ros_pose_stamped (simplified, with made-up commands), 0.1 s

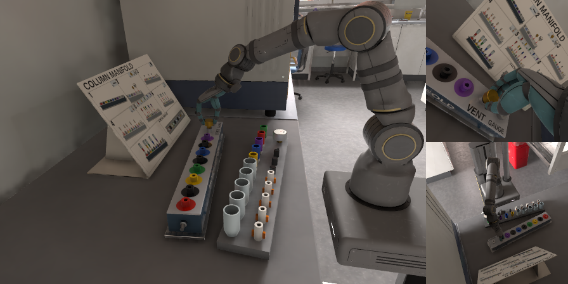R 532 -132 96, -1 1 -100, 100 1 -1, 20, tips 12 21 105, 20 54 106, 5 53 105. Base. Camera 333 674 431, 20 -87 -44, -98 -21 -4
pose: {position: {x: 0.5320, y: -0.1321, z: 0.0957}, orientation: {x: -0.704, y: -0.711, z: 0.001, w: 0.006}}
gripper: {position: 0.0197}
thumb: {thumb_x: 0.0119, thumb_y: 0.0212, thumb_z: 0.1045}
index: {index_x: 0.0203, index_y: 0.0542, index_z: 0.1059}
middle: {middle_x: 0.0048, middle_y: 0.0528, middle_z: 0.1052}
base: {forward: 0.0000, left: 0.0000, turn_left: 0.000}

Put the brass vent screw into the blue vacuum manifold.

pose: {position: {x: 0.5324, y: -0.1317, z: 0.0946}, orientation: {x: -0.854, y: -0.520, z: 0.002, w: 0.002}}
gripper: {position: 0.0048}
thumb: {thumb_x: 0.0160, thumb_y: 0.0409, thumb_z: 0.0986}
index: {index_x: 0.0181, index_y: 0.0416, index_z: 0.1019}
middle: {middle_x: 0.0047, middle_y: 0.0461, middle_z: 0.1026}
base: {forward: -0.0002, left: 0.0000, turn_left: 0.000}
